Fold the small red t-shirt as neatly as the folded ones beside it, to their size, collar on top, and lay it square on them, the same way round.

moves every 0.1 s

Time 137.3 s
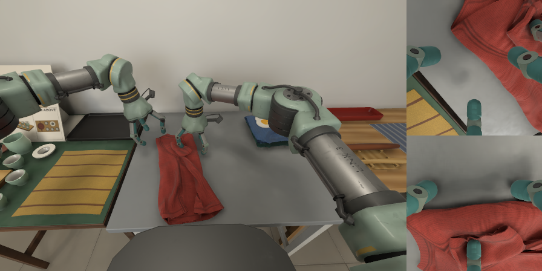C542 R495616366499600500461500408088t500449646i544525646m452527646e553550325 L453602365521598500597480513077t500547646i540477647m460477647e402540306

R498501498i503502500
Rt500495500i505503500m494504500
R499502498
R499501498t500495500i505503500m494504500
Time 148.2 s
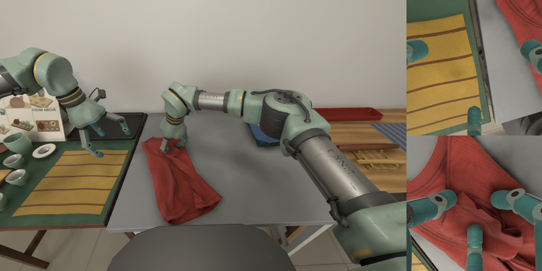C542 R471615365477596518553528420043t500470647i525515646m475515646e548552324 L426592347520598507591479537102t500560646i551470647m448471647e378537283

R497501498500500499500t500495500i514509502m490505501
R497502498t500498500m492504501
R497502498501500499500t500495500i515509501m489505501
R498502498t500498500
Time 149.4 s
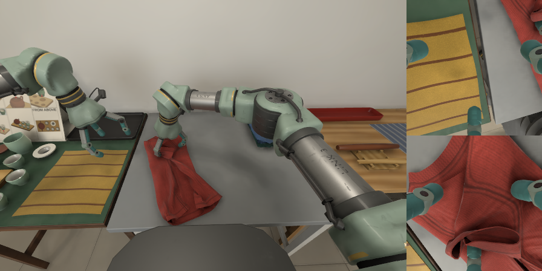C542 R467614365480596520554528421083t500456647i544525646m454526647e543550324 L426592347520598507590479537102t500560646i551470647m448471647e378537283

R500502499i508506501m501499500
Ri506505501m502499500
Ri504504501m503498500
Ri503503501m504498500
Ri502503501m505497500
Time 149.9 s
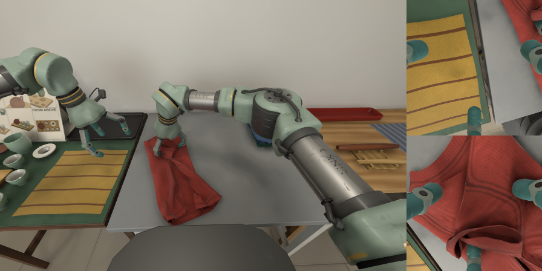C542 R467614365480596520554528421081t500455647i544525646m457525646e543550324 L426592347520598507590479537102t500560646i551470647m448471647e378537283

Ri501502501
Ri500502502
Ri499502502m502499500
Ri499501502
Ri498501501
Ri498501501
Ri497500501
hold
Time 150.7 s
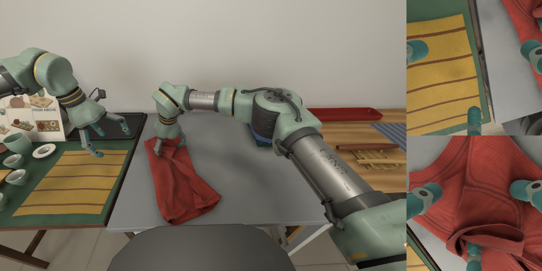C542 R467614365481596520554528421076t500455647i542524647m461523647e542550324 L426592347520598507591479537102t500560646i551470647m448471647e378537283

Ri496500500
Ri496500500
Ri496500500
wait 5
Rm501500500
Rt500497500i501503500m499501500
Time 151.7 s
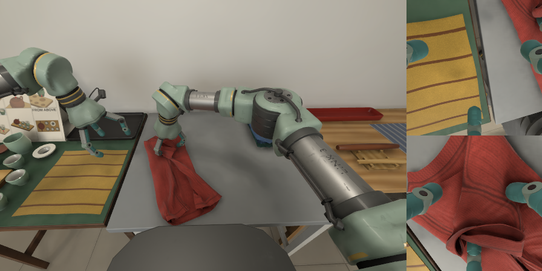C542 R467615365480596520554528421074t500455647i539522647m461523646e543550324 L426592347520598507590479537102t500560646i551470647m448471647e378537283

R499501498
R497501498t500495500i504505500m496503500
R496501498t500497500i504505501m496503500
R496501498500500500500t500496500i506506501m493504500
R497501498t500497500i506506501
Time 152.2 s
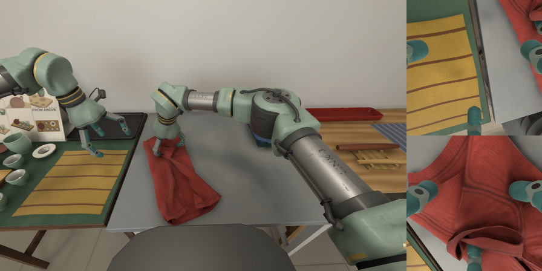C542 R466614365480596520554528421083t500450647i542524646m457526646e542550323 L426592347520598507590479537102t500560646i551470647m448471647e378537283

R497502498t500495500i508507500m493504500
R497502498i507507500m496502500
R497501498t500495500i509508500m497501500
R498501498i509508500
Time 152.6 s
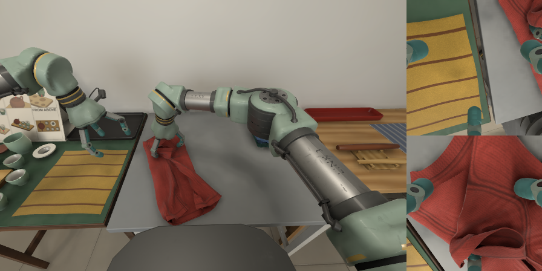C542 R465614364481596520555528421094t500445647i547527646m451529647e540550323 L426592347520598507590479537102t500560646i551470647m448471647e378537283

R498501498t500495500i510509500m497501500
R498501499t500497500i509509500
R498502499t500496500i510509500m496502500
R498502499500500501500t500497500i509509499
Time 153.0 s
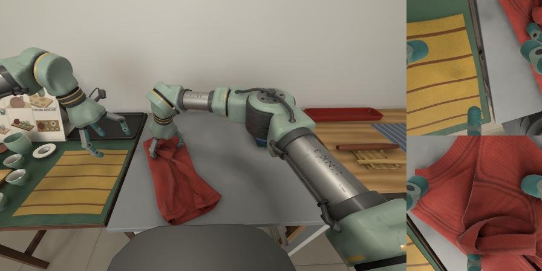C542 R464614364481596520555527421104t500441647i553531646m449529647e539550323 L426592347520598507590479537102t500560646i551470647m448471647e378537283

R498502498t500495500i510509499m496502500
R498502498i509508499m497502500
R498501499500501501500t500495500i509508499m495503500
R498501499t500497500m495503500
